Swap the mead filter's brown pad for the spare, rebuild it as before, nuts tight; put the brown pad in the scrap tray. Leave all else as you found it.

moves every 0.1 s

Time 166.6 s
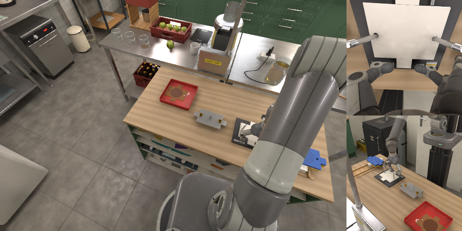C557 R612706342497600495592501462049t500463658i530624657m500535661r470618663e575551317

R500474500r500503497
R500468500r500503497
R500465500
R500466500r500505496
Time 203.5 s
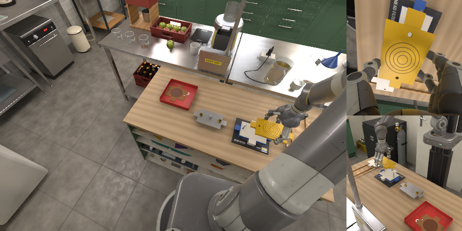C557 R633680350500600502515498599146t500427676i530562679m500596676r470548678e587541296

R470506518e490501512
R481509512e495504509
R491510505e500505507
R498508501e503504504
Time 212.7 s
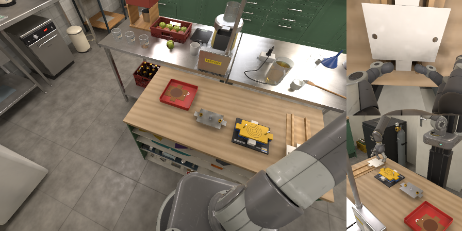C557 R669709305500600500593500462048t500463658i530625656m500534660r470624657e610561297

hold
Rt500507500m500495500
Rt500499500
Rt500505497i500496503m500489495r500497503
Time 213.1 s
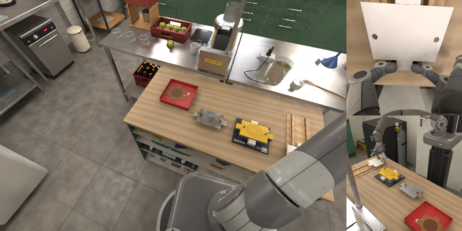C557 R669709305500600500593500462032t500471659i530625656m500527660r470624657e610561297

Rt500511494i500493506m500480490r500493506
Rt500510495i500493506m500482492r500493506
Rt500512494i500492506m500481491r500492506
Ri500492506m500480491r500492506
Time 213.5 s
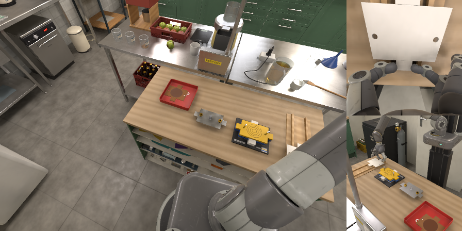C557 R669709305500600500593500462032t500471658i530617663m500526660r470617663e610561297

Rt500513494i500492506m500479490r500492506
Ri500492505r500492505
Rt500514493i500493505m500478489r500494504
R500500500
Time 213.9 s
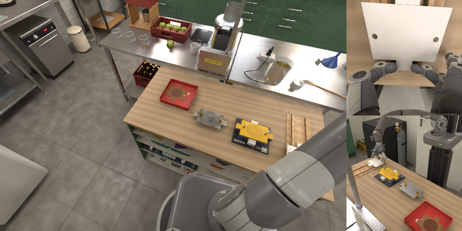C557 R669709305500600500593500462032t500471658i530609669m500526660r470608669e610561297

R500497500i500495503m500476488r500495503
R500494500t500515492i500498501
R500490500t500516492i500498501m500475487
R500487500t500516491i500497501r500497502
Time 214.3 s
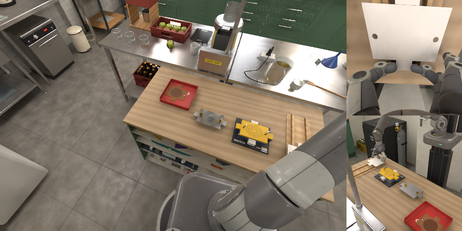C557 R669706305500600500593500462031t500471659i530604672m500525660r470603672e609560297

R500480500t500517491m500474486r500496502
R500473501i500496502r500496502
R499469500t500516491i500494503m500475486
R499469500m500476487r500497501e487481492
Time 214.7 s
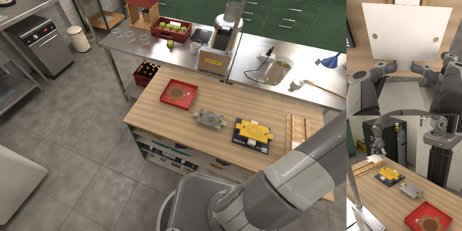C557 R669695305500600500593500462031t500471659i530599674m500525660r470599674e604553295

R496470503r500497501
R492471505t500515492i500498501m500476488r500497501
R484475511m500477488r500498501
R476480515r500498501
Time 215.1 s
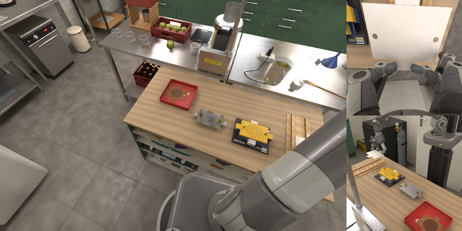C557 R665683308500600500593500462031t500471659i530595676m500525660r470596676e596545293

R467487521i500499500
R460493526
R457498528
R457499528
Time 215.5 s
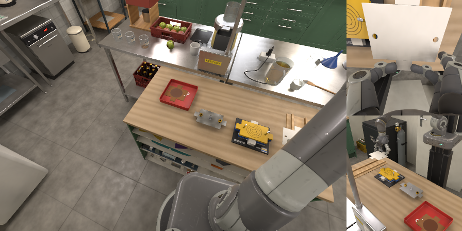C557 R649679319500600500593500462031t500471659i530594676m500525660r470595676e584539296

R457500528
R457500528
R456500528
R457501528
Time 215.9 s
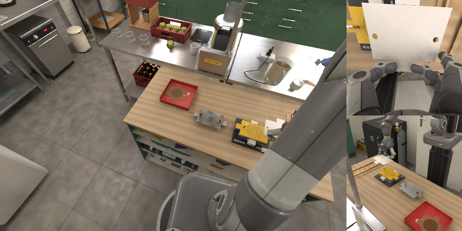C557 R629679331500600500593500462031t500471659i530594676m500525660r470595676e573535299

R460505526
R464509523
R475514516
R485517509
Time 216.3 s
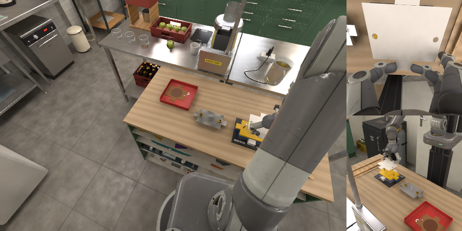C557 R614683341500600500593500462031t500471659i530594676m500525660r470595676e566536303

R493515504
R498511501
R500506500
hold
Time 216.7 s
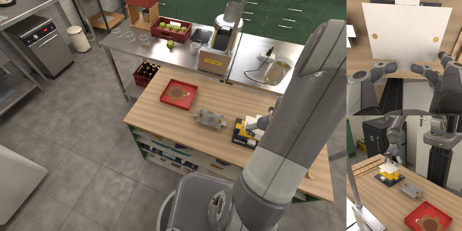C557 R612688342500600500593500462031t500471659i530594676m500525660r470595676e567539307

hold
hold
hold
R501503500499500502500
R501506500498499503500
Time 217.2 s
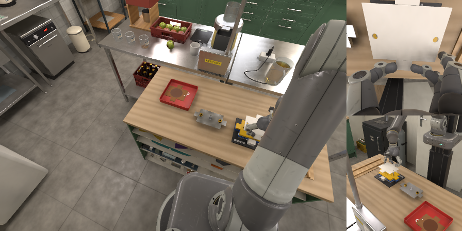C557 R612689342499600499593501462031t500471659i530594676m500525660r470595676e568539307

R501507501
R500506501
R499504500
R500503500
